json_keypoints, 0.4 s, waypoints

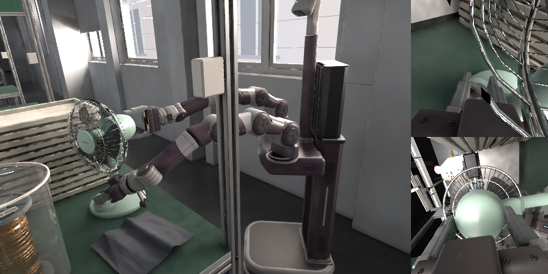R 634 355 270, 63 77 1, 0 1 -100, 86. L 702 512 59, 89 -8 -44, -9 -100 0, 31. Camera 177 1263 563, 17 -92 -34, -98 -16 -6
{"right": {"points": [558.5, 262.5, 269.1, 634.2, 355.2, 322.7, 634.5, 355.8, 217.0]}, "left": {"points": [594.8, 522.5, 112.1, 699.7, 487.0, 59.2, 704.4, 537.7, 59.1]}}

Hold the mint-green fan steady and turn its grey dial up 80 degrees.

{"right": {"points": [558.5, 263.3, 268.0, 633.9, 356.4, 319.1, 634.7, 356.4, 218.1]}, "left": {"points": [598.8, 544.6, 111.2, 693.1, 483.1, 59.2, 711.2, 542.3, 59.0]}}
